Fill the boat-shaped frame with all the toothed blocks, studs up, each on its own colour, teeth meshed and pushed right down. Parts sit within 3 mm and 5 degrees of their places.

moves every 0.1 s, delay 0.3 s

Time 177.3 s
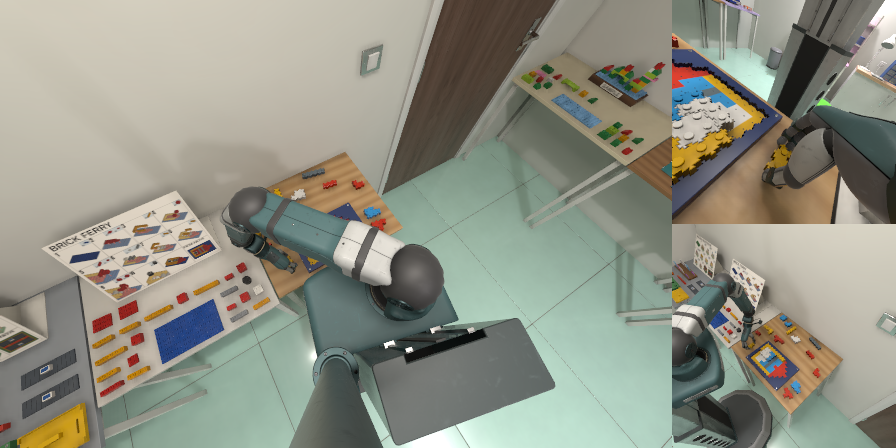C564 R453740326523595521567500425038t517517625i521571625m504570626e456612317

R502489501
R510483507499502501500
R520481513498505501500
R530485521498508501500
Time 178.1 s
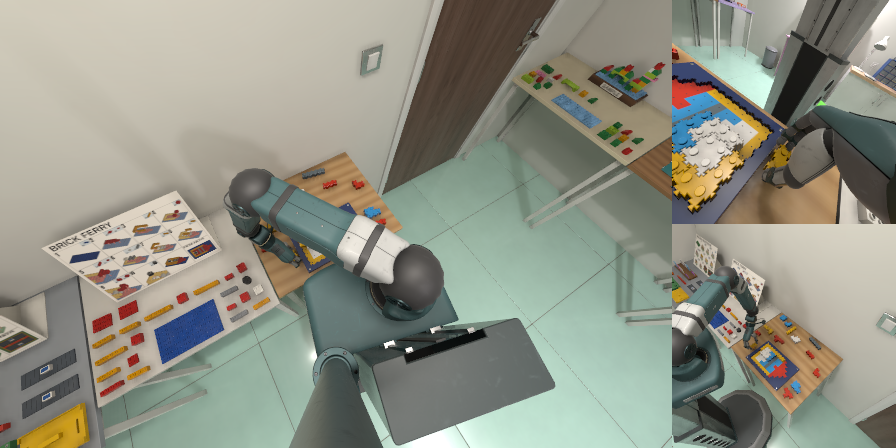C564 R462732333523596517560500420038t517517625i521571625m504570626e462601328

R502499501500501500500
hold
hold
hold
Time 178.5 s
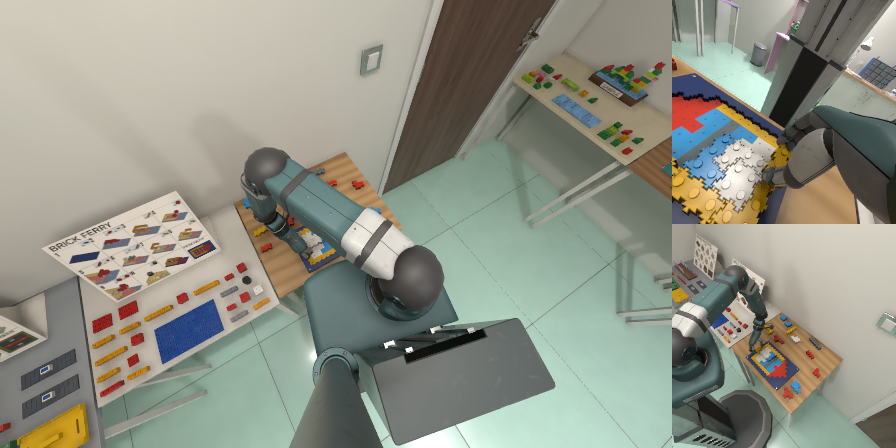C564 R470731338523596513555498416038t517517625i521571625m504570626e466600332

hold
hold
R500504499
R501508499
R501507499
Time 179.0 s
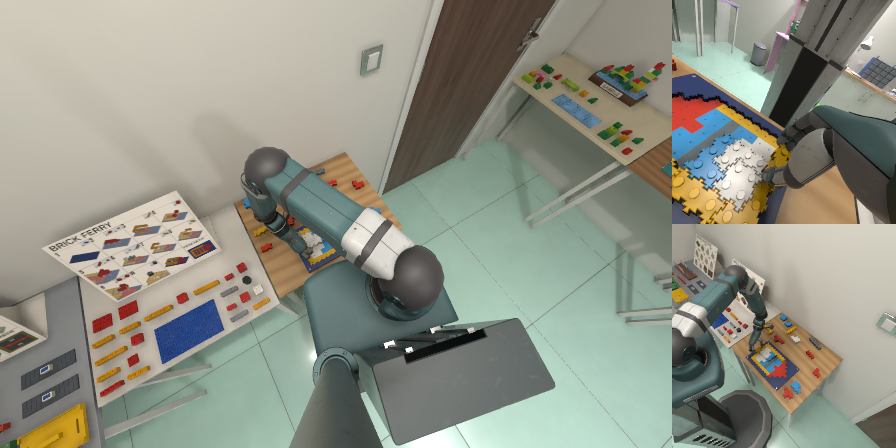C564 R470731338523596513555498416038t517517625i521571625m504570626e466600332

R500503500
R500501500
R500501500
R500501500
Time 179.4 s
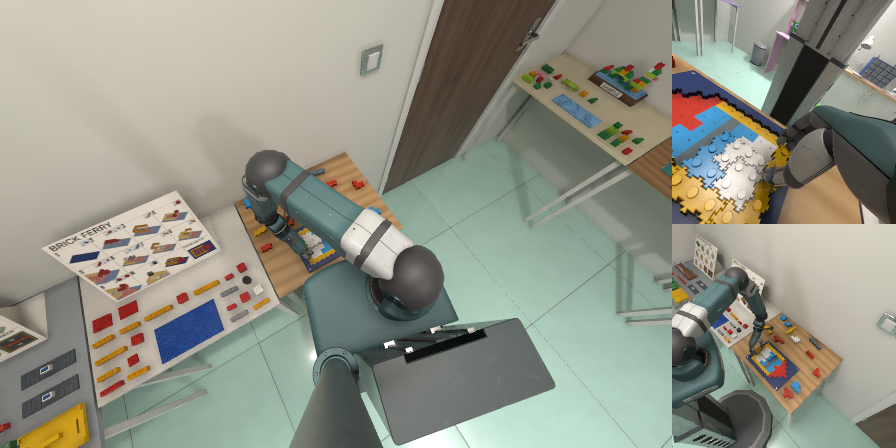C564 R470733337524596513555498416038t517517625i521571625m504570626e465602332

R499501500
R500501499
R500501499500500500500
R501501499
R502501500
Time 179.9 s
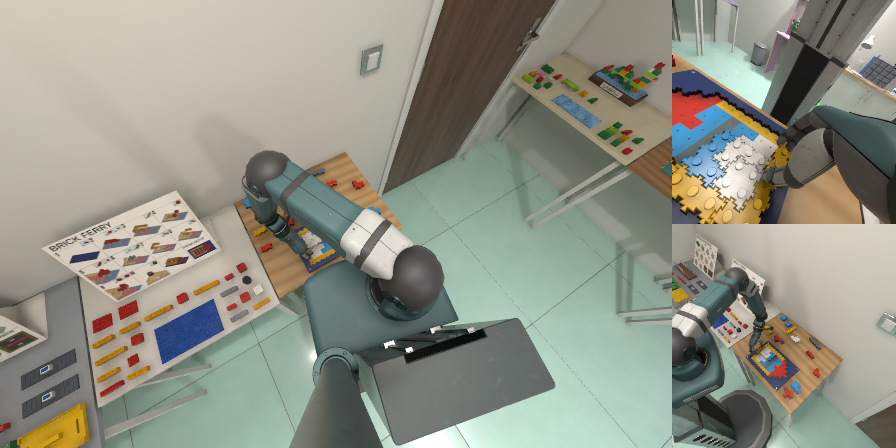C564 R470734337524596513555498416038t516517625i521571625m504570626e465603332

R501503500
R500504500
R500504500
Rt497504498i500503500
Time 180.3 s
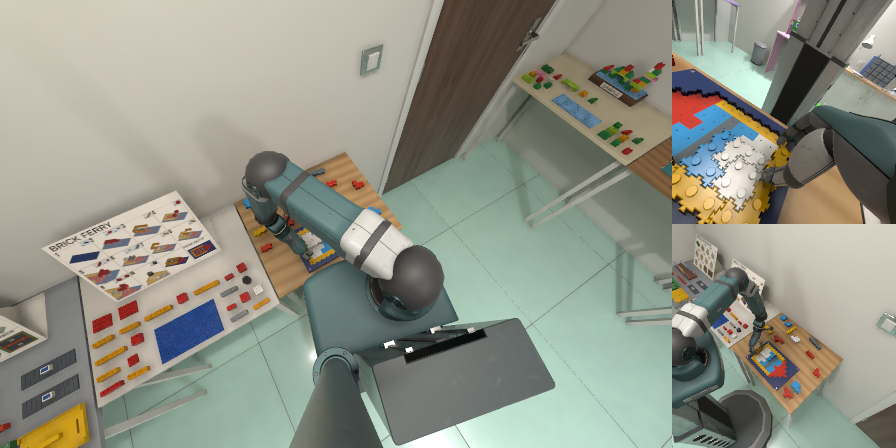C564 R470734337523596514555498416038t516517625i521571625m504570626e465603332

Rt497506497
Ri499504499
Rt497507498
Rt498505499i499501499m500494498
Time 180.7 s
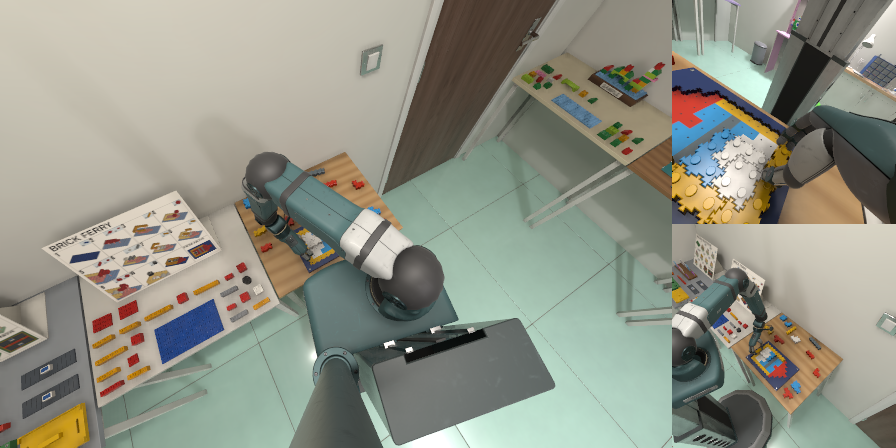C564 R470735337523596514555499416039t517517625i521573626m504570626e465603332

Rt499502500i500499500m500498499
Rt500499501i501500501m500501500
Rt500496501i501502501m500503500
Rt500494501i501505501m500505500
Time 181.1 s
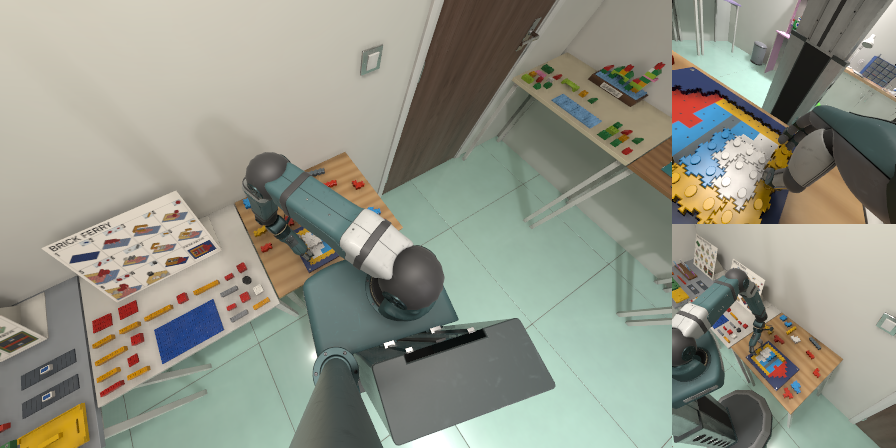C564 R470735337523596514555498416040t517517623i520575625m504570626e465604332

Rt499491500i500506500m500513499
Rt498490500m500510499
Rt496489500m500506499
Rt495490500
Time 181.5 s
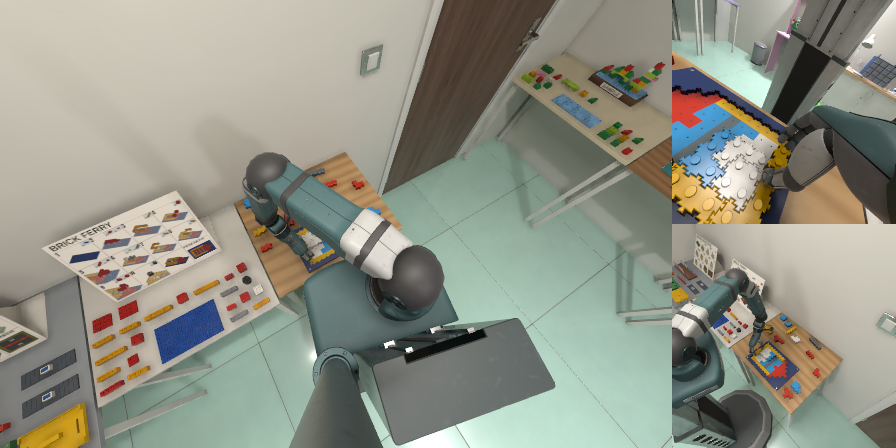C564 R470735337524596514555498416045t518516624i521578626m504574626e465604332

Rt495493500m500499500
R499498500t496496500
R499486500t497498500
R499476501500499501500t498501500
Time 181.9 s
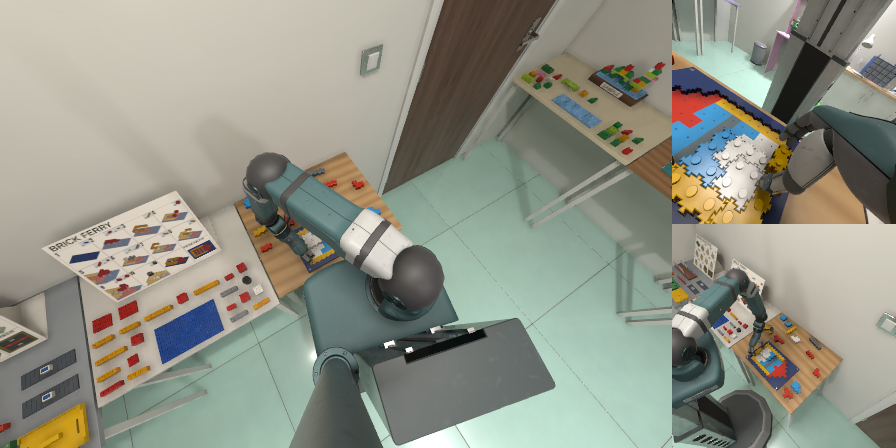C564 R470735337524596513555498416060t516506624i521582625m504583625e465604332

R494479508500496507500t501507500
R488489516500492513500t502508500
R484496521500489516500
R484500520501489516500
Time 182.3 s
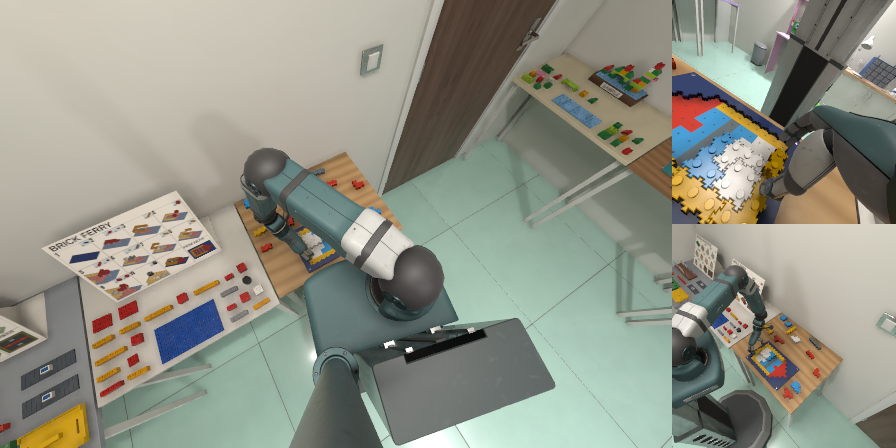C564 R469729338521597514556500417062t513504624i521582625m504582625e466596332

R490503512501493510500
R496505504
R499507500
R500508499
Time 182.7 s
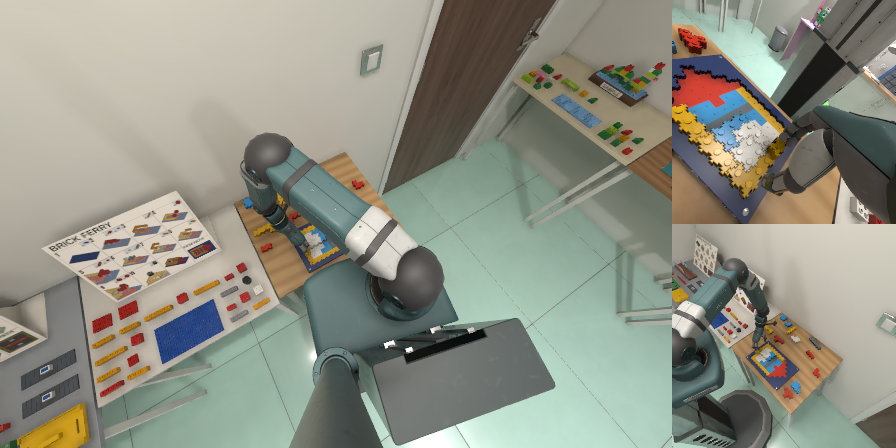C564 R462727346498599516566513426055t515511624i521582625m504582625e469591334

R501508499
R500510500i500499500
R499512500
R498513500501499501500
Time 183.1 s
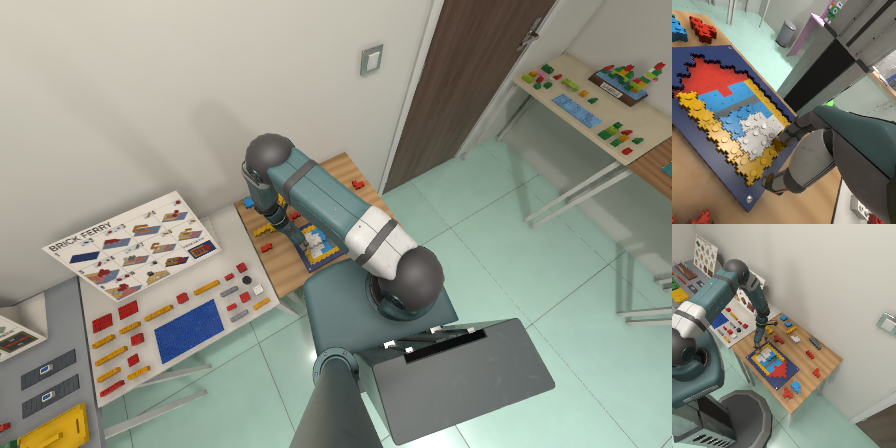C564 R462730346497599516566514427055t515511624i521582625m504582625e468593334

R498512498
R498513497i500503501
R498511498i499504501m500503502
Ri498506501
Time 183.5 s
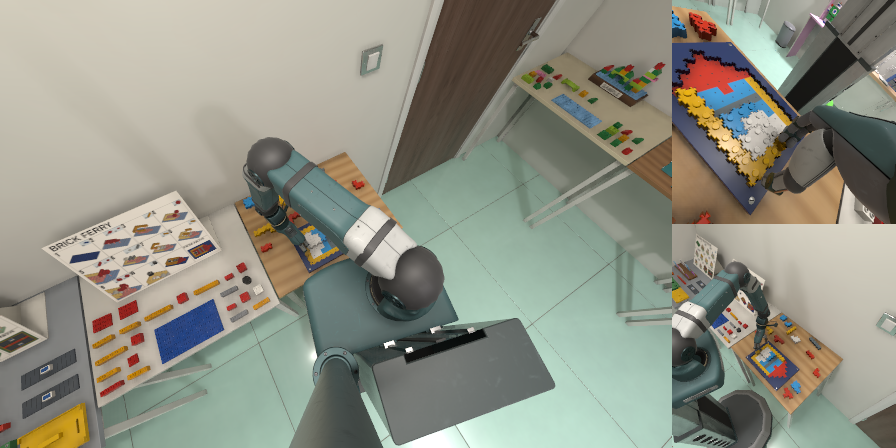C564 R461733346497599516567513427053t515512624i522579625m504580624e467597334

R500506500501500501500m500504502
Ri497507500
R501505501i495507500
R502497501i494508500m499505501
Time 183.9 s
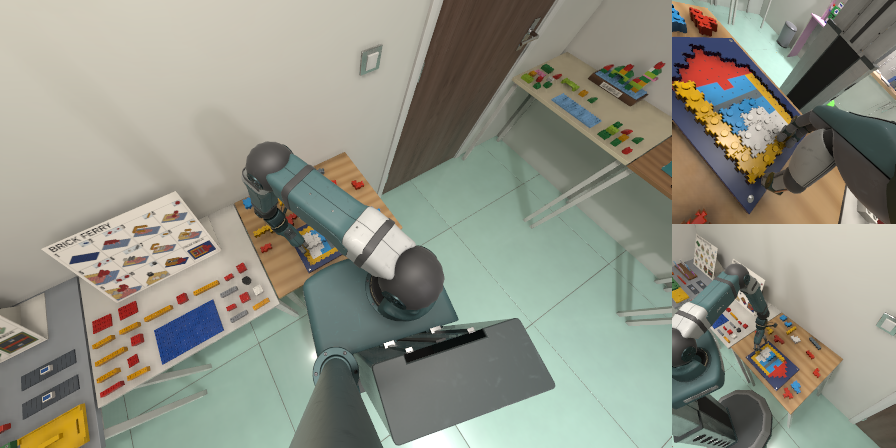C564 R460734345497599516568513428052t515512624i525578626m504580625e466598333

R503488501i492508500
R504483503502504501500i491508500m499502500
R504482507505509500500i491507499m500498499
R503486515511519500500i499498499
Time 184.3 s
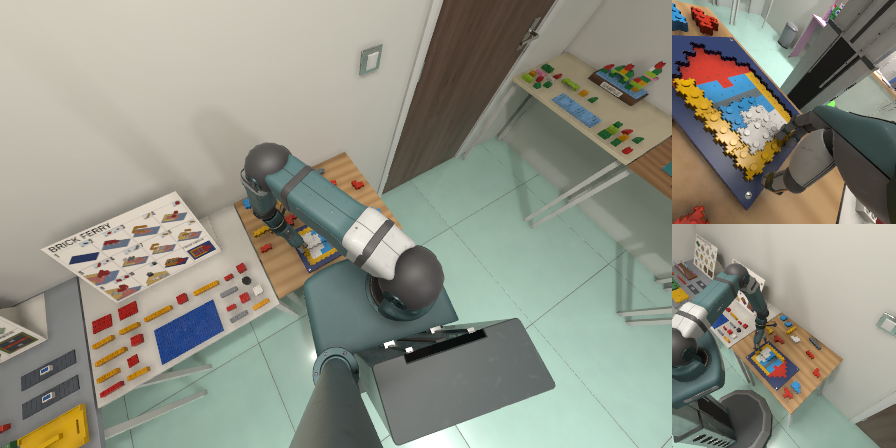C565 R459733344497599516568514428054t515512624i527579626m504583626e466595331

R500490519516528501500i502495500
R497494522519536502500
R495495524520542502500
R495497526519545504500i501499500
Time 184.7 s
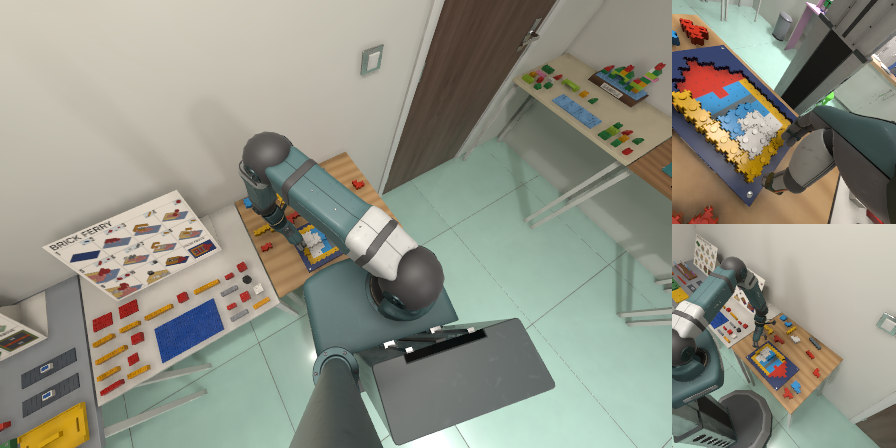C564 R460727348500596527554523419057t515512624i519585625m504582625e469588333

R494498526518545505500
R494498525516544506500
R493499525514543508500
R494500527513544509500
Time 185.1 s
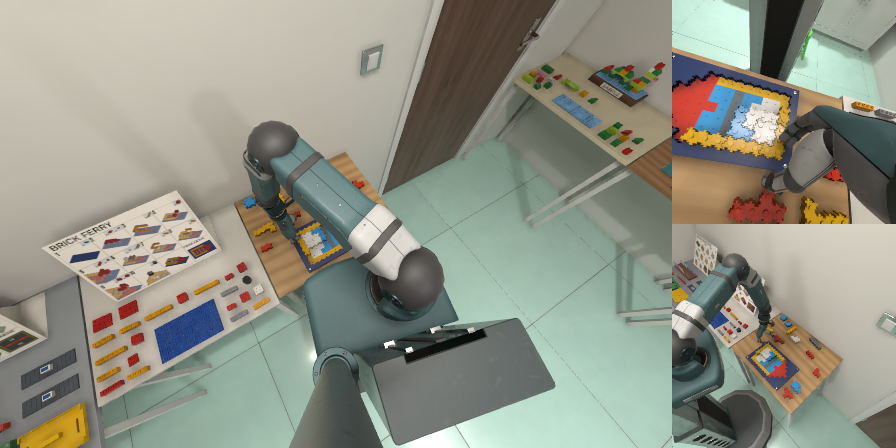C564 R459725360521585548499549413055t515512624i521582625m504582625e472586336

R495500528511546510500
R496500529510547512500
R496499529509547514500
R496499529507545515500
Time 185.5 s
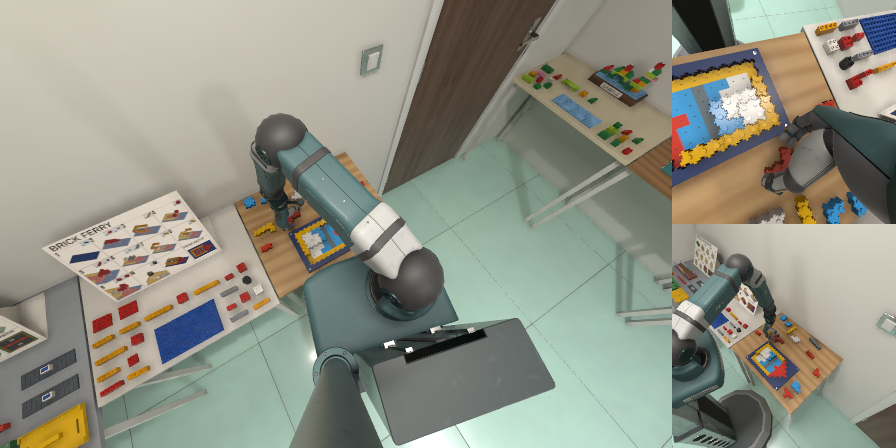C564 R457724371542580543444560443055t515512624i521582625m504582625e476585340

R497500528506544516500
R498503528505544518500
R499505530504545520500
R500508530504545522500
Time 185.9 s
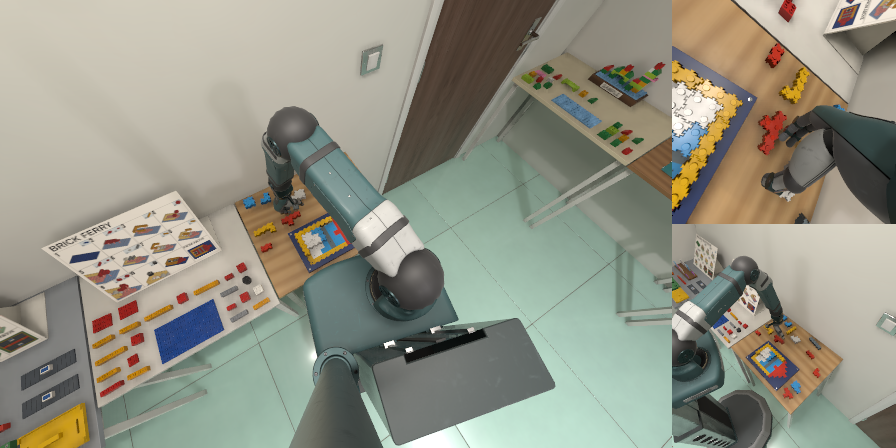C564 R456724382548585521413549500055t515512624i521582625m504582625e481586344

R502511529503544524500
R502512528502542525500
R503512525501538525500
R502510520501529521500
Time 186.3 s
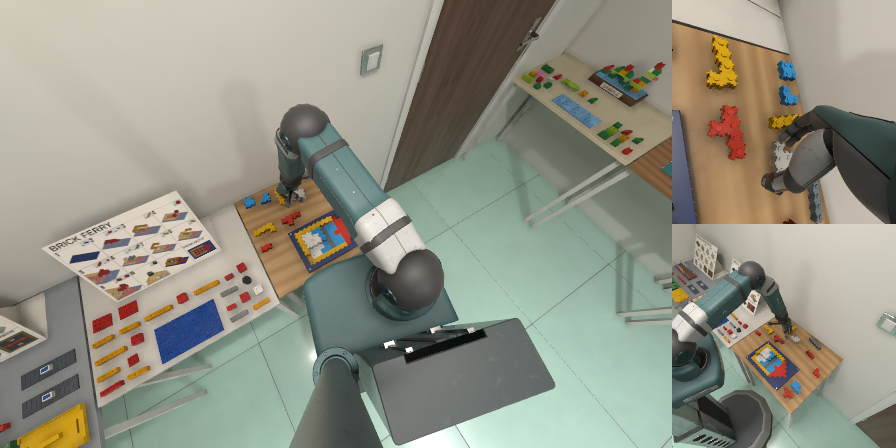C564 R455727394527596500423522559055t515512624i521582625m504582625e486590350

R502507514501521516500
R502504507501511509500
hold
hold
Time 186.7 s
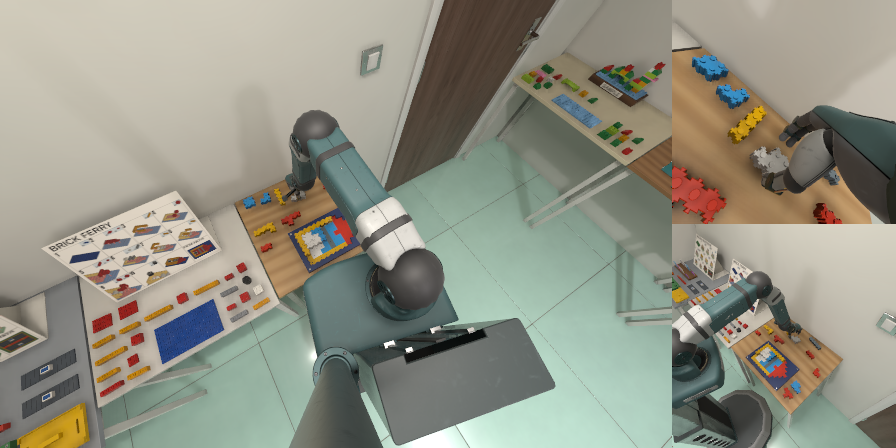C564 R454731403494600496457501590055t515512624i521582625m504582625e490598353

hold
R500500500
hold
hold
hold
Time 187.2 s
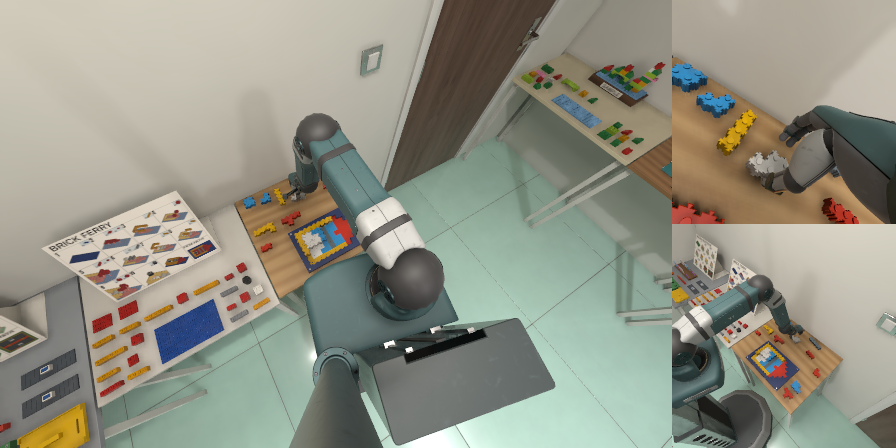C564 R454732405489599497463498593055t515512624i521582625m504582625e490598353

hold
R500508500
R500516501
R500518501
R500516500
R500509500
hold
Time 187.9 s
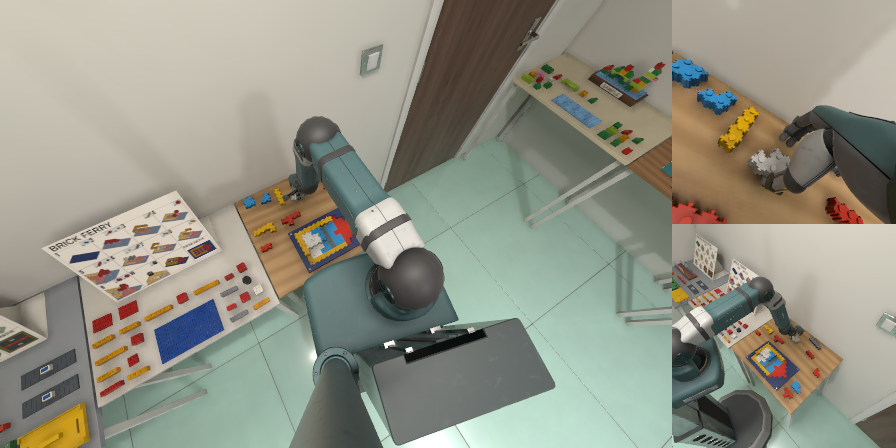C564 R454736405489599497463498593055t515512624i521582625m504582625e490603354

hold
hold
Rt500505500i500495500m500495500
hold
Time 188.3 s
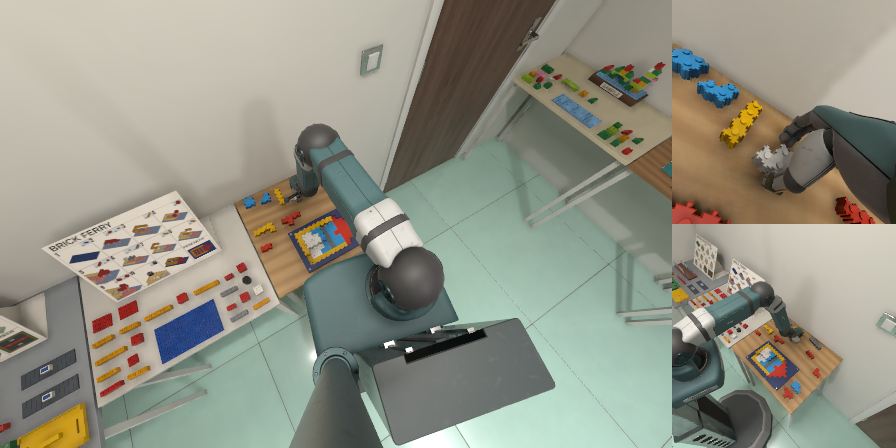C564 R454739405489599497463498593055t515512624i521582625m504582625e490606354

Rt500505500i500495500m500495500
R500501500i500499500m500499500
Rt500504500i500498500m500499500
Rt500501500
R501500500499503502500t500503500i500497500m500498500
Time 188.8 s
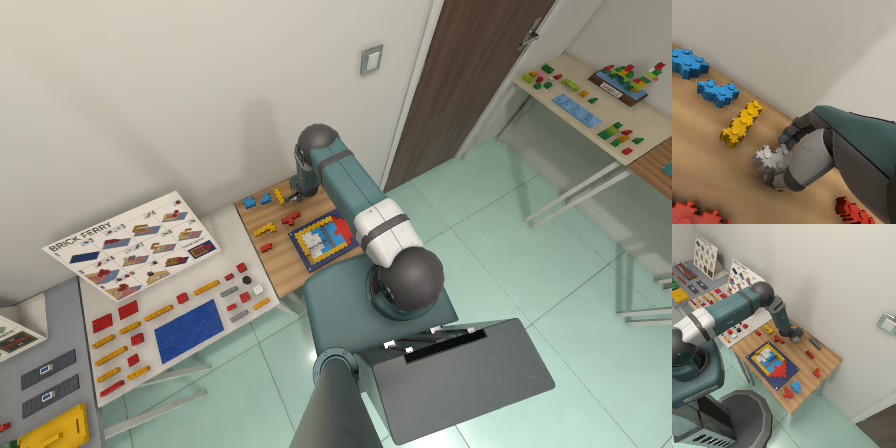C564 R454739405489599497463498593045t515517624i521577625m504577625e490606354

R502500500497510506500t500499500i500500499m500499500
R502500500496511507500i500501500
R501500500498506504500i500501500
hold
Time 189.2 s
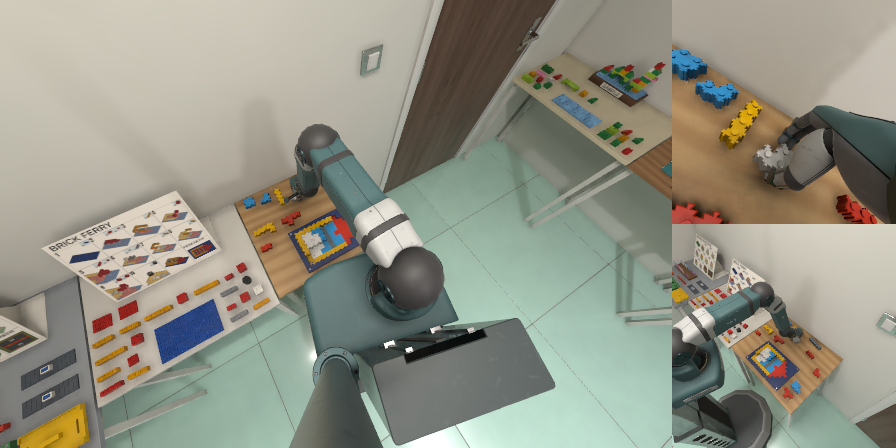C564 R454740405484599496469499595042t515518624i521575625m504576625e490606354

hold
hold
Rt500498500i500502500m500502500
hold
Rm500502500
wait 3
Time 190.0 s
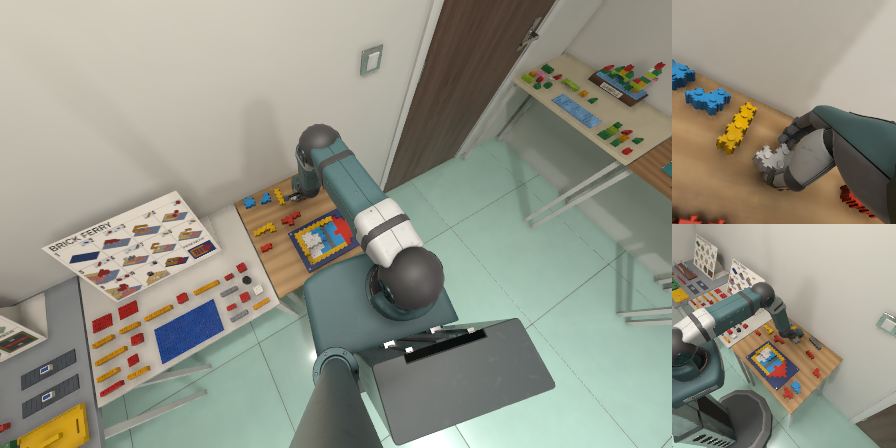C564 R454740405481598495474499596047t515516624i521578625m504578625e490606354

Rt501504500i500495500m500494500
hold
Rm500494500
Rt501503500i500497500m500494500
Rt501505501i500497500m500494500
Rt501507501i500496500m500494500
R500500500t500510500i500496500m500493499
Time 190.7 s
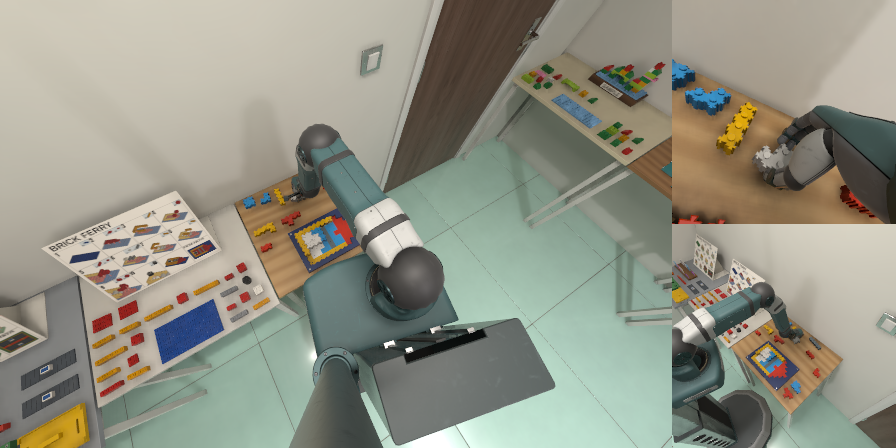C564 R454740405481598495474499596041t515517624i521574625m504573626e490606354

Rt500512499m501491498
Rt500511498m501491497
hold
hold
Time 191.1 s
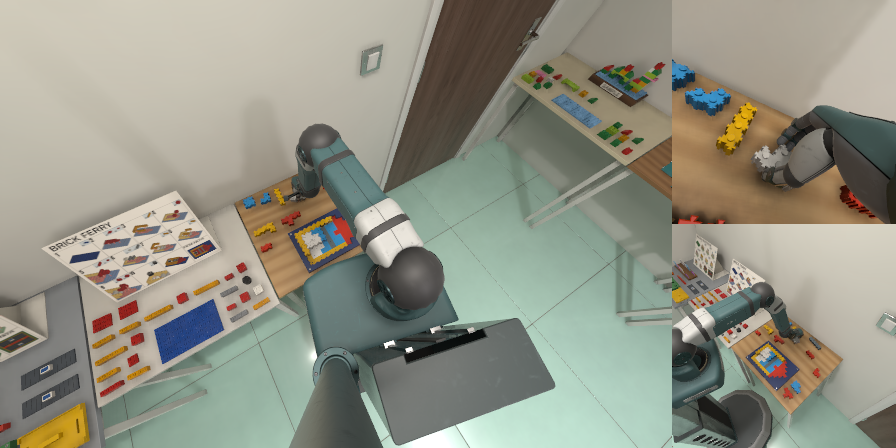C564 R454739405481598495474499596039t517518626i521572626m504571627e490606354

R500491500
R500481499500499499500
R501469495500494495500
R502461489499486489500
R503454481498476481500
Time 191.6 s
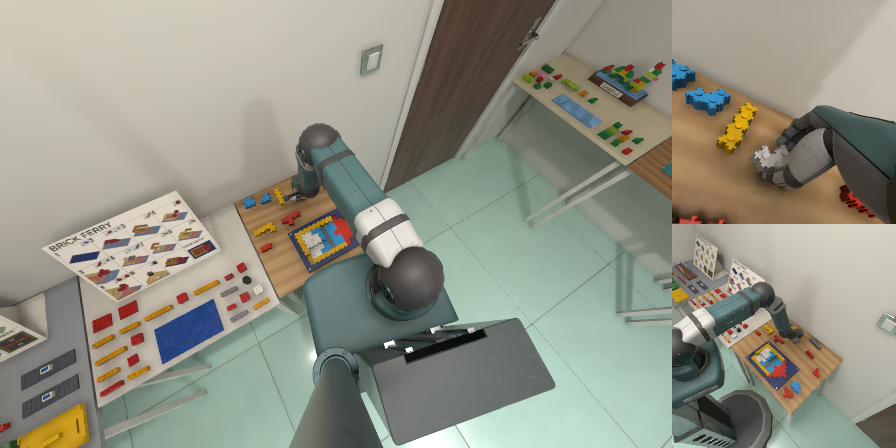C564 R454737405481598495474499596038t517518625i521572626m504571626e491602354

R505452474497467475500
R507451470496461474500
R507453469494459475500
R507458469493459477500
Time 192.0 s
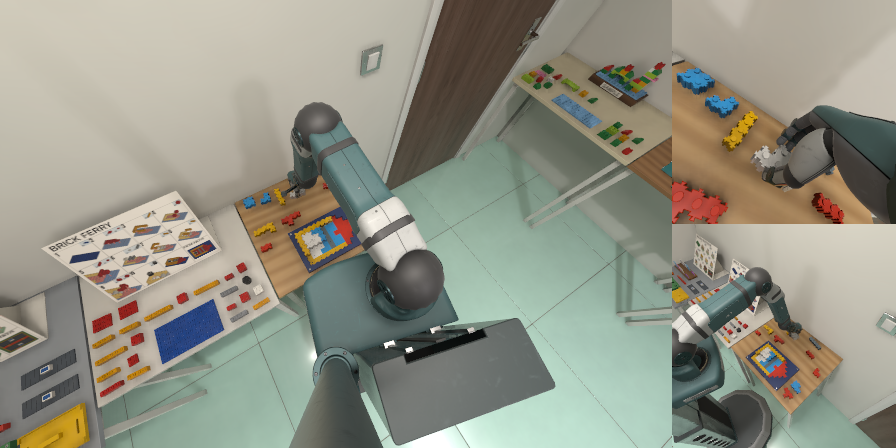C564 R456721399502600492451508587038t517518625i521572626m504571626e490582349

R507466470493459480500
R509480469492457481500
R510491467490455482500
R512498466489454484500
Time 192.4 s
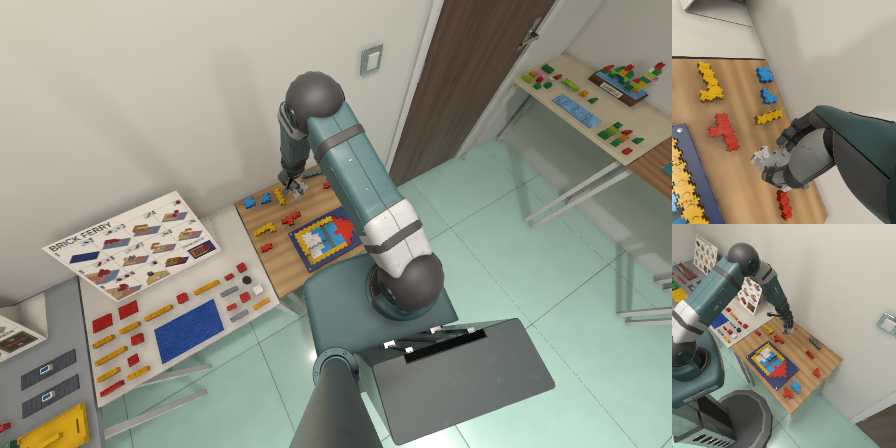C564 R461702387539592498418536545038t517518625i521572626m504571626e491565340

R512500466488453486500
R513501467486453488500
R514501468485454489500
R515502469484456491500
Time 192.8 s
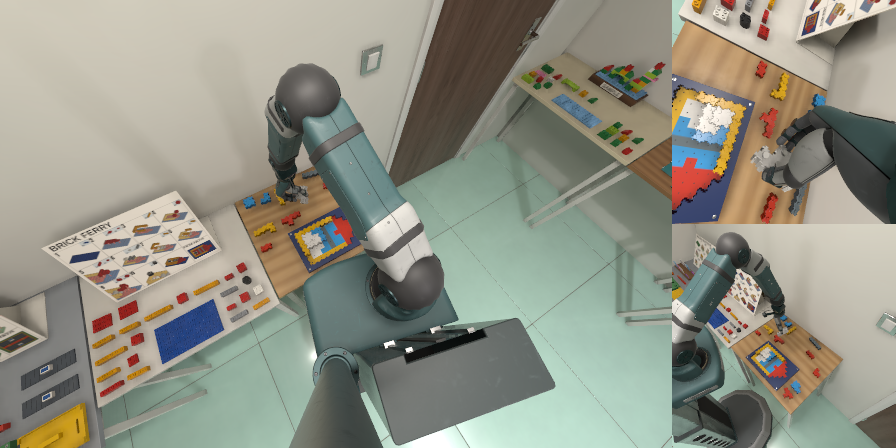C564 R466698374555581519420558484038t517518625i521572626m504571626e488562336

R514505471483459493500
R515517471481459495500
R515530471479459496500
R515540473477459498500
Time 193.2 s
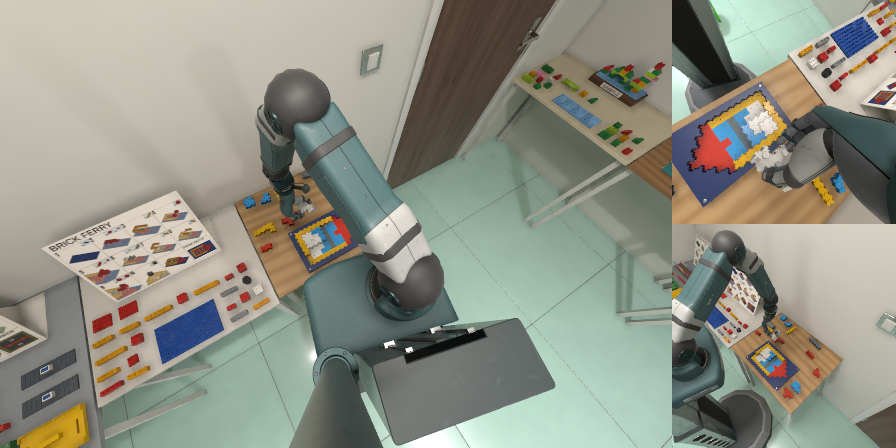C564 R471698361547580536458557429038t517518625i521572626m504571626e484563333

R515544474476461500500
R515544475476464501500
R513541477476468502500
R511534482480475503500
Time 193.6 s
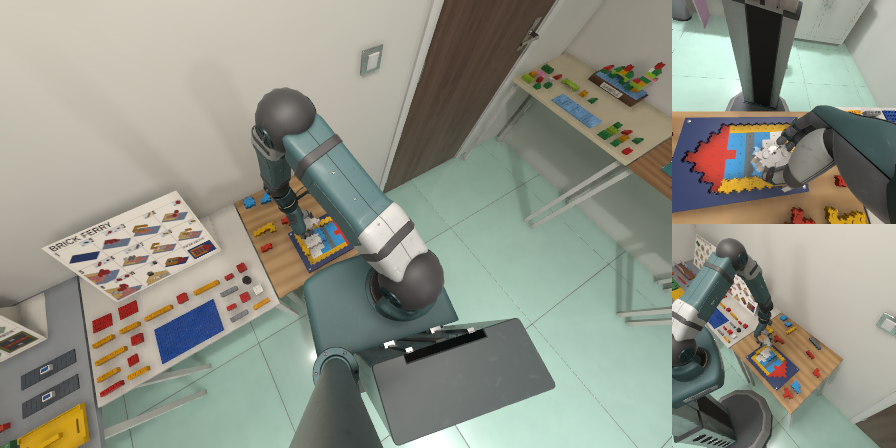C564 R477712349529590533512531406038t517518625i521572626m504571626e477577336

R508525487485482503500
R504513493492490502500
hold
R500500500500500500500
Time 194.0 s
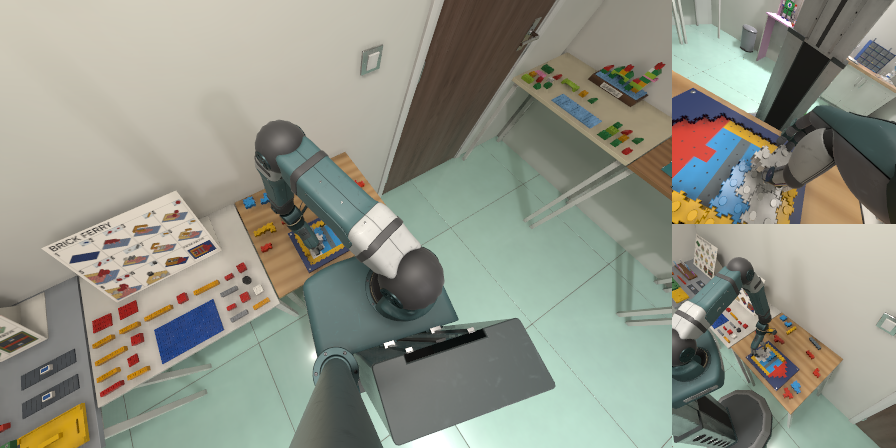C564 R482728339516598512550503414038t517518625i521572626m504571626e473593339

hold
hold
hold
hold
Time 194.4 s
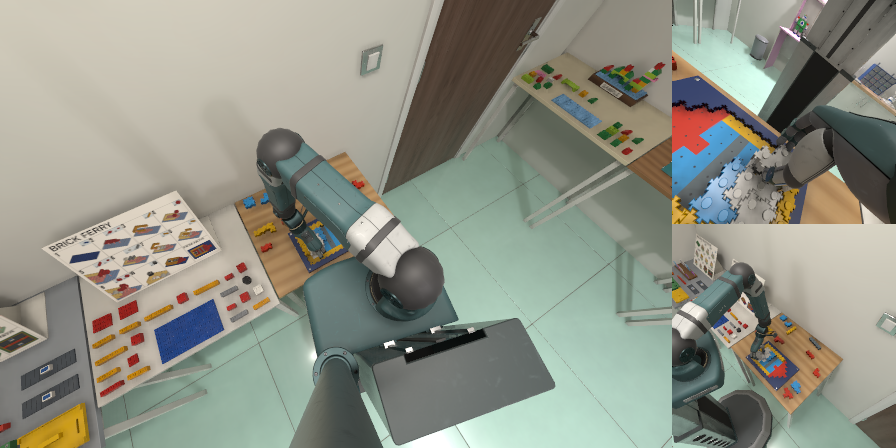C564 R482731338515599509555499416038t517518625i521572626m504571626e472595339

hold
R501503501499499501500
R501506502
R501506502
R500504501
R500502500
hold
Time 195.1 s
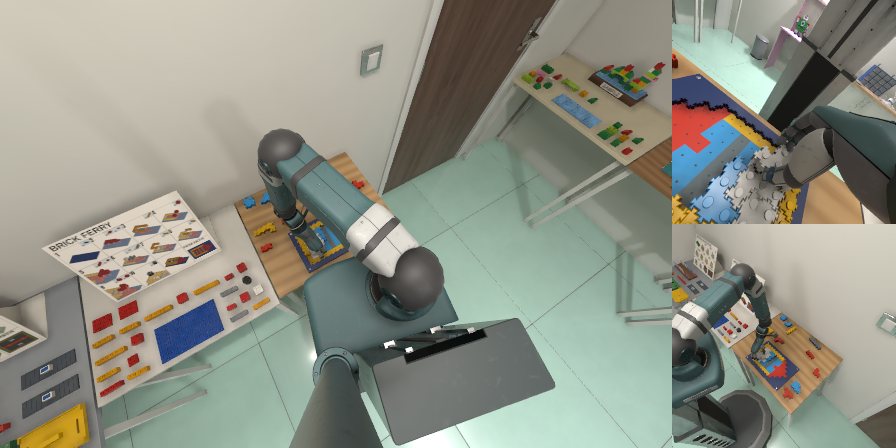C564 R482732338514599508556499417038t517518625i521572626m504571626e473596340

R500501500
hold
R500501500500499500500
R500501499
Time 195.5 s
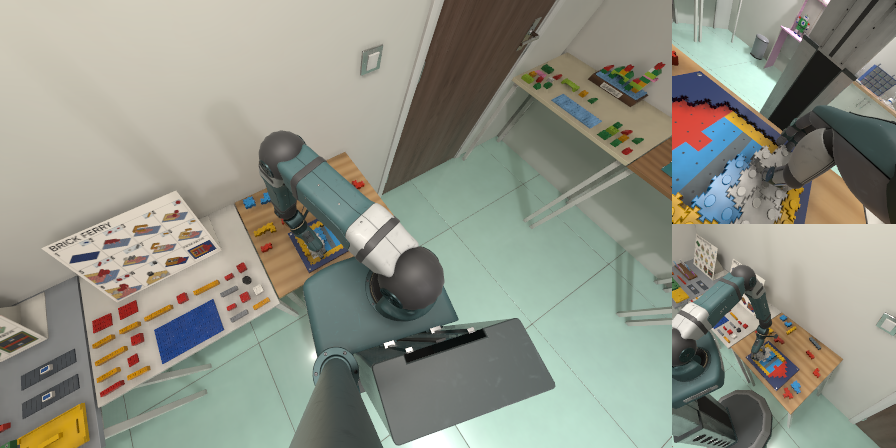C564 R482733339514599508556499417038t517518625i521572626m504571626e473597340

R501501499500500500500
R501502500
R501503501
R500504501
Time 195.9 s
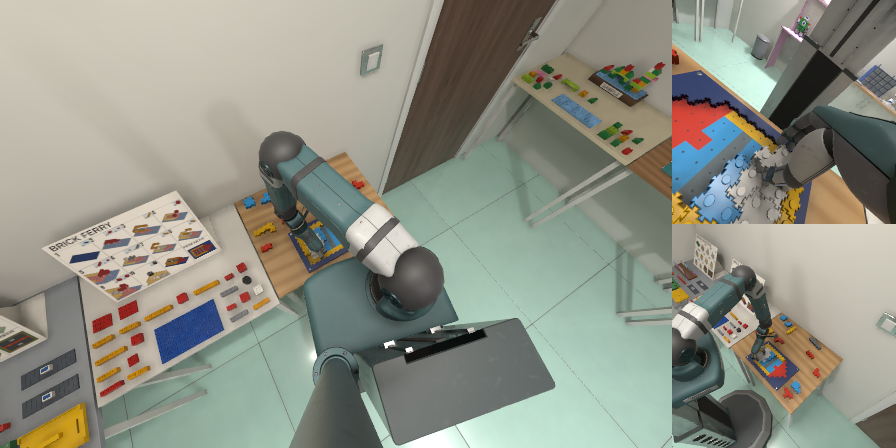C564 R482733338513599508556499417038t517518625i521572626m504571626e473597340

R500504501
R500504500t498502499i499501499
Rt498504498i499502499
Rt498505498i499503499
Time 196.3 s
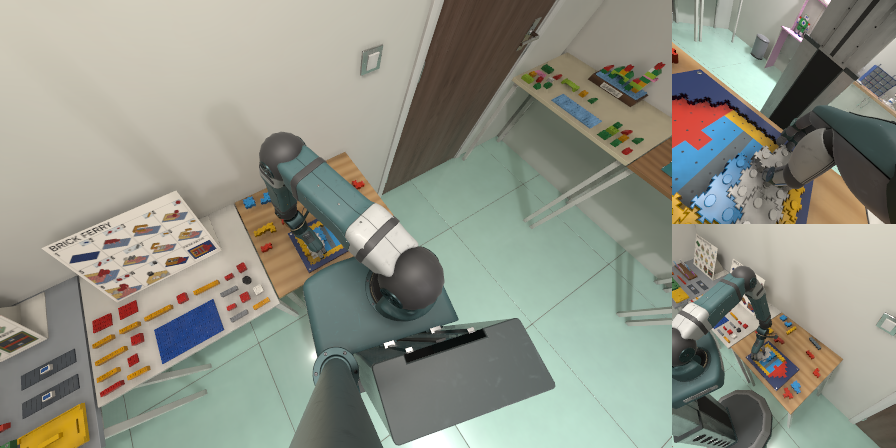C564 R482734339514599508556499417038t517518625i521572626m504571626e473598340

R499504501m500493498
Ri500501500m500494498
Rt499504499i500499500m500496499
Rt499501500i500499500m500498500
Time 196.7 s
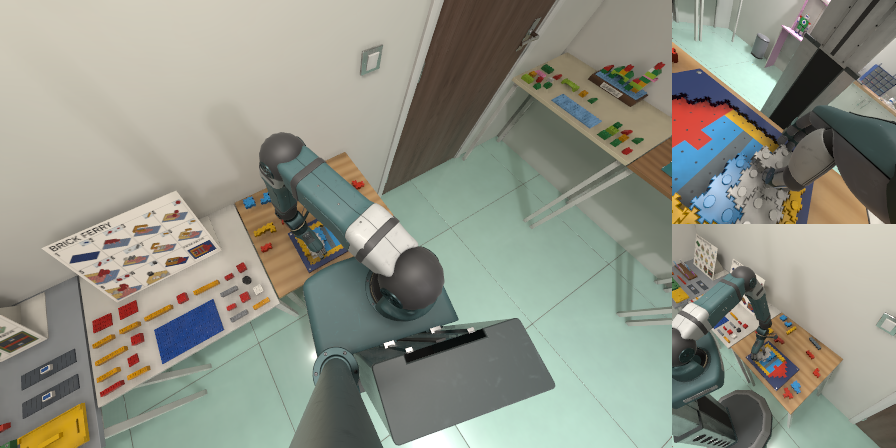C564 R482735338513599508556499417040t517517624i521574625m504570626e472598340

Rt500499500i500501500m500501500
Rt500496500i500503500m500503500
Rt500494500i500506500m500505499
Rt499491501i500507500m500513499
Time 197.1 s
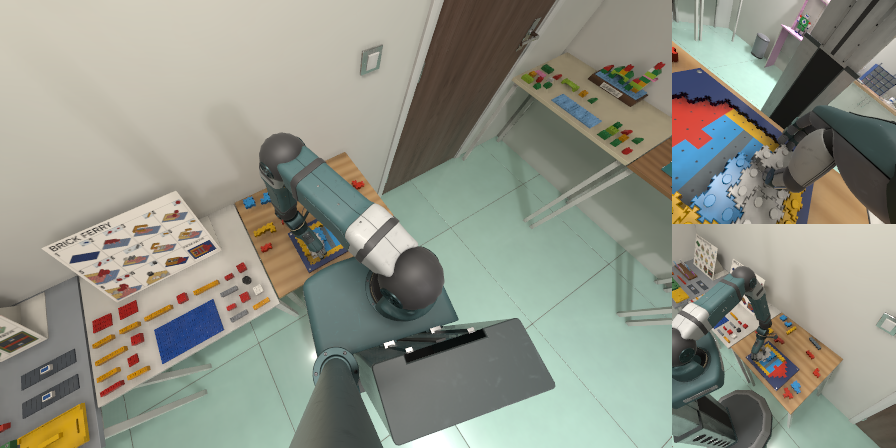C564 R482735339513599508556499417041t517517623i521575625m504571626e472598340

Rt498489501i500504500m500510499
Rt497489502m500506500
Rt497489501i500501501
Rm500499500
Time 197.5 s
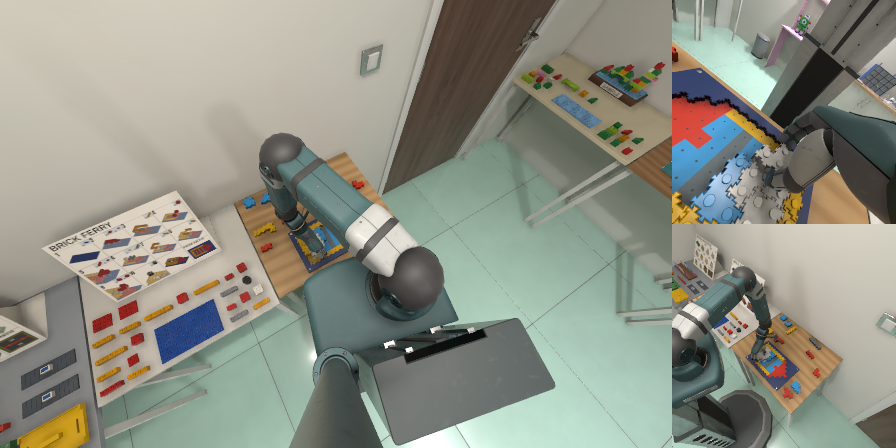C564 R482735338513599508556499417050t517515623i521581625m504580625e472598340

R500501501t497491500
R500489501t498497500
R500475502500501500500t499503500
R495476509506507499500t501507500
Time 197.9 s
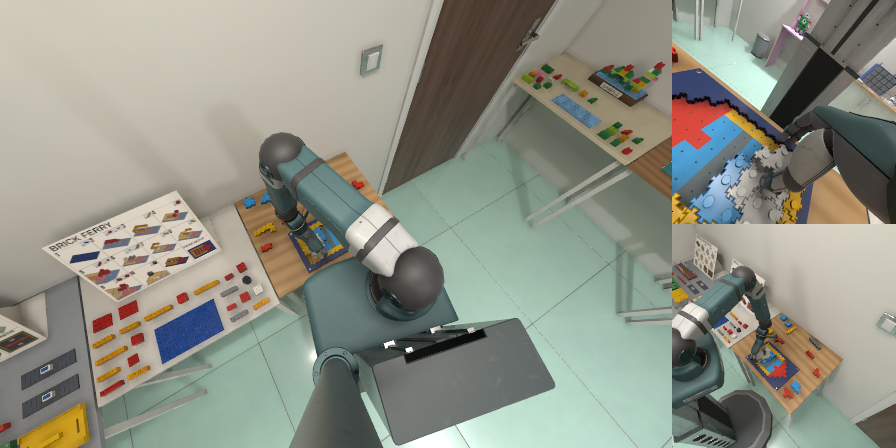C564 R482735339513599508556500417062t515506625i521583626m504583625e472598340

R488486518513514499500t501507500
R484495524516518499500
R485499523515518500500
R491503514509511500500
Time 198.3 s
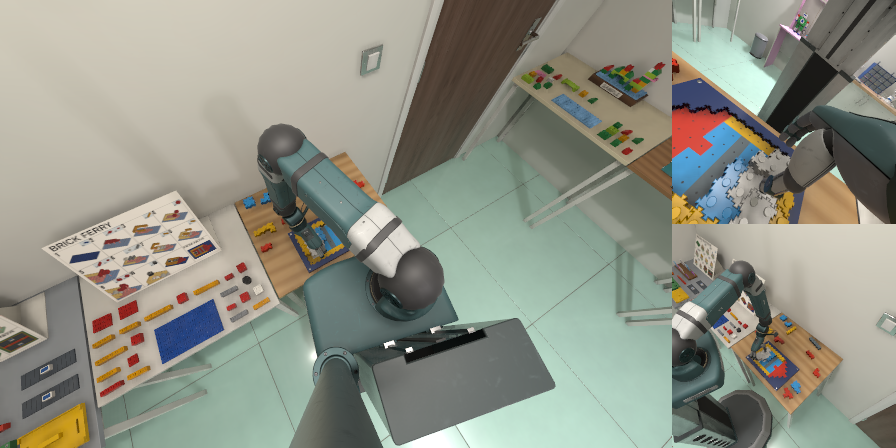C564 R480727341515598513550504413059t514508625i521582626m504583625e474590339

R496507505
R499509500
R500509500
R501509500
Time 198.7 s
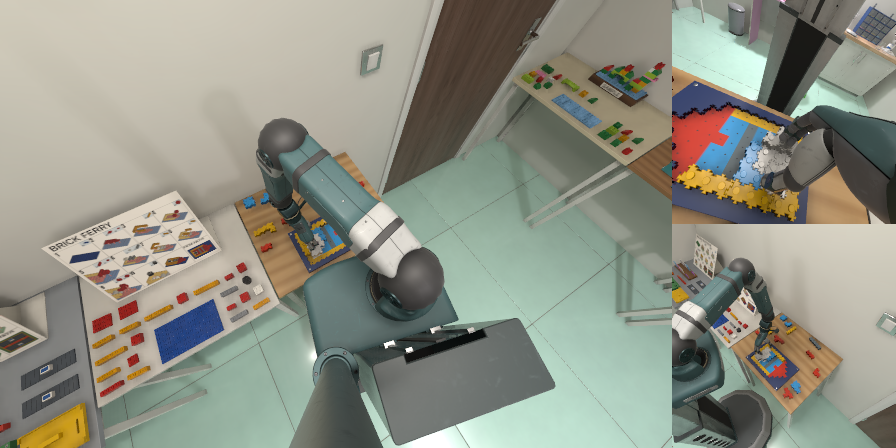C564 R476727349519595526532519407056t515511625i521582626m504583625e474590340

R501509500
R500510499
R498510499i501501500
R496513498501499501500
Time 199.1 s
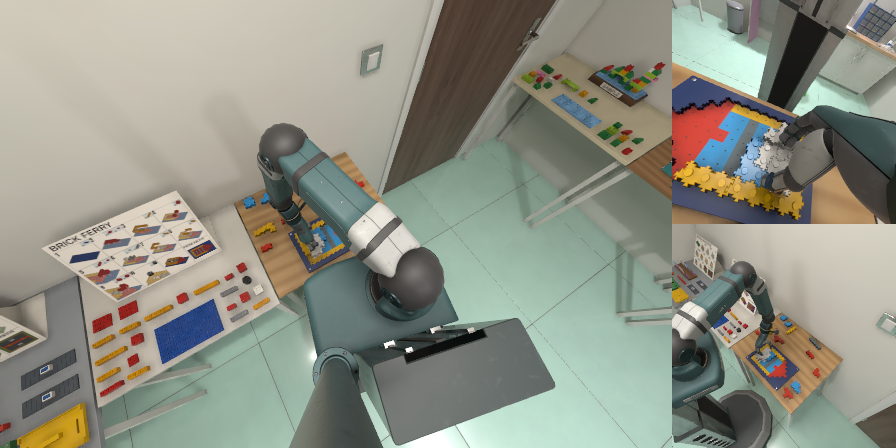C564 R476731349519595526532519407055t515511625i521582626m504582625e474594340

R495515497i500503500m500502501
R495514497502499501500i500505500
Ri499508500m499507504
Ri499510500m499508504
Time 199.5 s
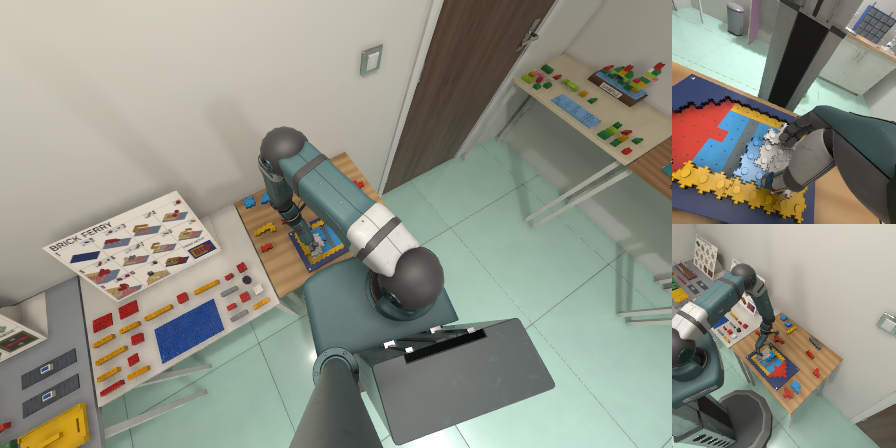C564 R475733350519595525533518407051t515511625i522577625m505578623e473596341

R496509497m498509505
Ri498510500m498510505
R496509496i498510501m498510505
R495510495i498509500m498511504
